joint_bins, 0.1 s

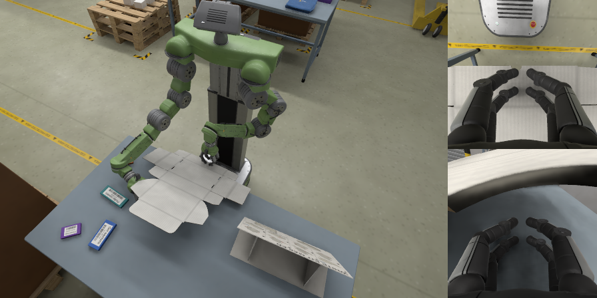R joints 11 15 45 19 103 -99 6, 636 -63 832, 25 91 -32, 95 -17 26, 12, tips 19 -14 147, 18 14 147, -18 14 147, -18 -14 147. L joints -42 -52 56 109 49 -139 4, 263 56 786, 10 0 -99, 0 100 0, 12, tips 19 14 147, 18 -14 147, -18 -14 146, -18 14 147. Torso joints 633. Base. Camera 924 466 1959, -53 -26 -80, -46 89 2

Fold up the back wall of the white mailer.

128 128 128 128 128 128 128 25 128 128 128 128 128 128 128 128 128 128 128 128 127 124 135 127 132 123 133 25 128 128 128 128 128 128 128 128 128 128 128 128 128 128 128 128
